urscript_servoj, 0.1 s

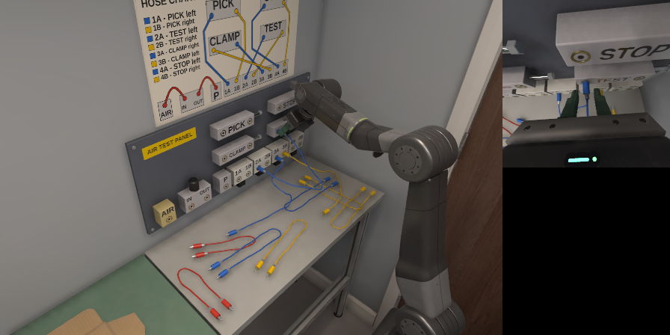R joints 12 27 55 9 62 -15, 687 -172 241, 61 1 -79, 1 -100 0, 29. Torso joints 219. Base. Camera 33 640 804, 58 -58 -57, -70 -71 0
servoj([0.2162, 0.4693, 0.9536, 0.1585, 1.0788, -0.2594])
rq_move(189)
set_torso([0.219])
set_base([0.000, 0.000, 0.0000])

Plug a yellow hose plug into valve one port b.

servoj([0.2412, 0.3992, 0.9968, 0.2227, 1.1250, -0.3626])
set_base([0.000, 0.000, 0.0001])
